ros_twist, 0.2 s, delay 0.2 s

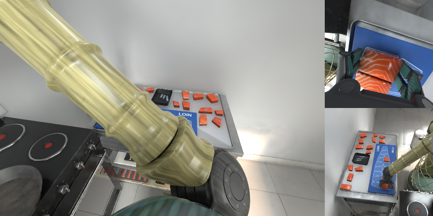R 678 -424 37, 0 0 -100, 35 -93 1, 88. Base. Head -59 40. Camera 95 -74 625, 39 -65 -65, -86 -51 0

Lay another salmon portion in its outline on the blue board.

twist: {linear: {x: 0.000, y: -0.001, z: -0.004}, angular: {x: 0.00, y: 0.00, z: 0.00}}
gripper: {position: 0.100}
cmd_vel: {linear: {x: 0.000, y: 0.000}, angular: {z: 0.00}}
head: {pan: 0.00, tilt: 0.00}
